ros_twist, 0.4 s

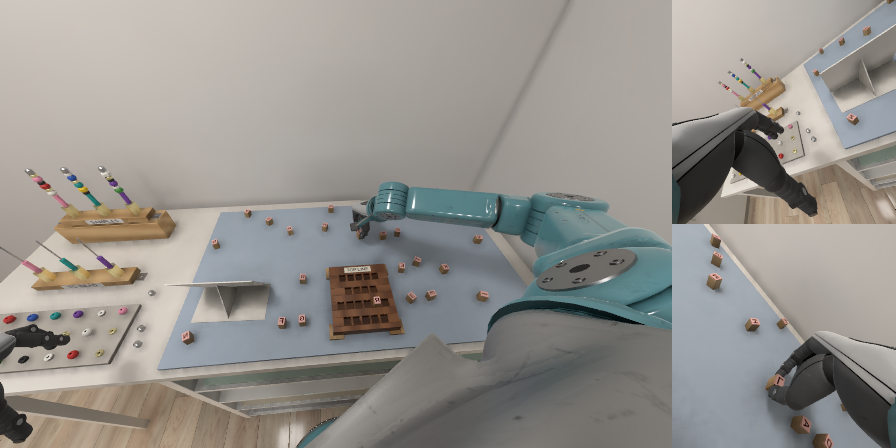R 474 -380 42, 0 0 -100, 96 -30 0, 5, tips 15 31 124, 17 58 126, 6 44 69. L 428 256 160, 0 0 -100, -98 20 0, 96, tips 15 12 123, 21 -106 124, 4 -106 125. Base. Head -35 45. Camera 126 -47 550, 58 -41 -71, -57 -82 0

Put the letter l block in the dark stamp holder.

right_twist: {linear: {x: -0.029, y: 0.022, z: 0.038}, angular: {x: 0.00, y: 0.00, z: 0.57}}
right_gripper: {position: 0.000}
right_thumb: {thumb_x: 0.000, thumb_y: 0.000, thumb_z: 0.000}
right_index: {index_x: 0.000, index_y: 0.000, index_z: 0.000}
right_middle: {middle_x: 0.000, middle_y: 0.000, middle_z: -0.010}
left_twist: {linear: {x: 0.000, y: 0.000, z: 0.000}, angular: {x: 0.00, y: 0.00, z: 0.00}}
left_gripper: {position: 0.096}
left_thumb: {thumb_x: 0.000, thumb_y: 0.000, thumb_z: 0.000}
left_index: {index_x: 0.000, index_y: 0.000, index_z: 0.000}
left_middle: {middle_x: 0.000, middle_y: 0.000, middle_z: 0.000}
cmd_vel: {linear: {x: 0.000, y: 0.000}, angular: {z: 0.000}}
head: {pan: 0.00, tilt: 0.00}
